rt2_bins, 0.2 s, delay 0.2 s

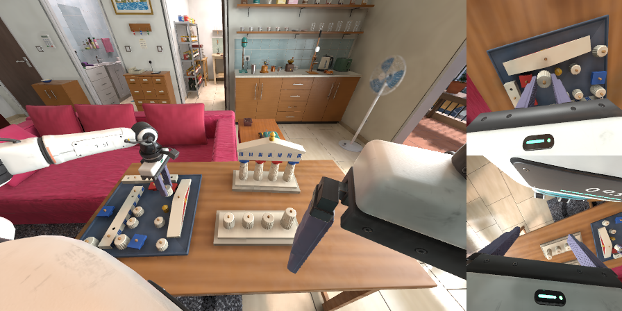R 248 -60 374, 0 0 -100, 1 100 0, 128. L 384 484 95, 0 1 -100, -91 -41 0, 37. Base. Camera 146 42 593, 69 38 -61, 48 -88 0

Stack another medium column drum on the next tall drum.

0 128 128 128 128 128 128 0 136 94 135 128 127 127 206 128 128 128
